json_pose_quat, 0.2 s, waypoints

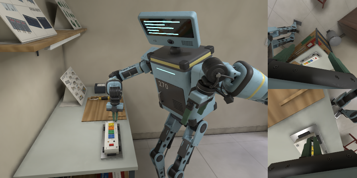R 400 -193 67, 1 0 -100, -81 59 0, 8. L 340 401 363, 5 -25 -97, 98 18 0, 110. Base. Camera 881 819 715, -49 -79 -35, -85 52 2
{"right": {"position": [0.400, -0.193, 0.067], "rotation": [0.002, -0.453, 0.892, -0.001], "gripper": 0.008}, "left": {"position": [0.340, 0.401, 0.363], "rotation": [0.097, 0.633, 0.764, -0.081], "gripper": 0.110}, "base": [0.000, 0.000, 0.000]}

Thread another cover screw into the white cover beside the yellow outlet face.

{"right": {"position": [0.400, -0.193, 0.065], "rotation": [0.002, -0.454, 0.891, -0.002], "gripper": 0.000}, "left": {"position": [0.341, 0.401, 0.363]}}
